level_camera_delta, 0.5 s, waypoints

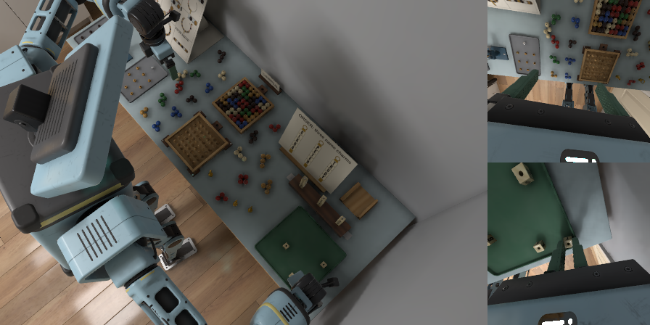R 139 1283 14, 0 100 -1, 51 -1 -86, 15. L -277 1018 685, 0 100 0, 58 0 -82, 110. Base. Camera 1310, -3 94 33, 100 3 0

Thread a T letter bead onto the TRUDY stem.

R525435544500493501485 L500500500 B500500500
